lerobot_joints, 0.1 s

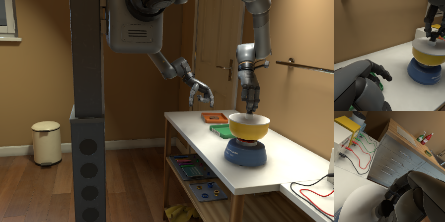R joints 102 18 -126 70 -65 83 -17, 494 -64 982, 0 1 -100, -27 -96 -1, 36, tips 17 20 123, 26 73 125, 6 73 124, -13 41 66. L joints 7 85 -63 123 6 -7 96, 388 191 928, -15 -52 -84, -98 17 7, 53, tips 17 1 124, 28 -93 125, 6 -44 75, -13 -40 67. Torso joints 802. Base. Camera -82 -1092 1248, 23 94 -25, 97 -22 3
{"right_j1.pos": 101.6, "right_j2.pos": 17.8, "right_j3.pos": -126.2, "right_j4.pos": 69.5, "right_j5.pos": -64.9, "right_j6.pos": 82.5, "right_j7.pos": -16.9, "right_grip.pos": 38, "right_thumb_x.pos": 16.8, "right_thumb_y.pos": 20.5, "right_thumb_z.pos": 123.3, "right_index_x.pos": 25.9, "right_index_y.pos": 73.3, "right_index_z.pos": 124.8, "right_middle_x.pos": 5.6, "right_middle_y.pos": 72.8, "right_middle_z.pos": 124.4, "right_ring_x.pos": -13.2, "right_ring_y.pos": 40.7, "right_ring_z.pos": 66.4, "left_j1.pos": 7.4, "left_j2.pos": 84.6, "left_j3.pos": -63.1, "left_j4.pos": 122.8, "left_j5.pos": 5.7, "left_j6.pos": -7.5, "left_j7.pos": 95.9, "left_grip.pos": 55, "left_thumb_x.pos": 17.0, "left_thumb_y.pos": 1.0, "left_thumb_z.pos": 123.7, "left_index_x.pos": 27.7, "left_index_y.pos": -92.5, "left_index_z.pos": 125.1, "left_middle_x.pos": 5.6, "left_middle_y.pos": -44.0, "left_middle_z.pos": 74.7, "left_ring_x.pos": -13.1, "left_ring_y.pos": -40.2, "left_ring_z.pos": 66.6, "t1.pos": 802.2, "forward.pos": 0.0, "left.pos": 0.0, "turn_left.pos": 0.0}

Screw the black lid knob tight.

{"right_j1.pos": 101.7, "right_j2.pos": 17.7, "right_j3.pos": -126.2, "right_j4.pos": 69.5, "right_j5.pos": -64.7, "right_j6.pos": 82.7, "right_j7.pos": -16.5, "right_grip.pos": 38, "right_thumb_x.pos": 16.8, "right_thumb_y.pos": 20.6, "right_thumb_z.pos": 123.3, "right_index_x.pos": 25.6, "right_index_y.pos": 73.3, "right_index_z.pos": 124.7, "right_middle_x.pos": 5.6, "right_middle_y.pos": 73.3, "right_middle_z.pos": 124.3, "right_ring_x.pos": -13.4, "right_ring_y.pos": 40.8, "right_ring_z.pos": 65.9, "left_j1.pos": 7.2, "left_j2.pos": 84.6, "left_j3.pos": -62.9, "left_j4.pos": 122.8, "left_j5.pos": 5.6, "left_j6.pos": -7.4, "left_j7.pos": 95.9, "left_grip.pos": 55, "left_thumb_x.pos": 17.2, "left_thumb_y.pos": 0.9, "left_thumb_z.pos": 123.7, "left_index_x.pos": 28.2, "left_index_y.pos": -92.7, "left_index_z.pos": 125.1, "left_middle_x.pos": 5.6, "left_middle_y.pos": -44.0, "left_middle_z.pos": 74.1, "left_ring_x.pos": -13.1, "left_ring_y.pos": -40.2, "left_ring_z.pos": 66.7, "t1.pos": 802.2, "forward.pos": 0.0, "left.pos": 0.0, "turn_left.pos": 0.0}
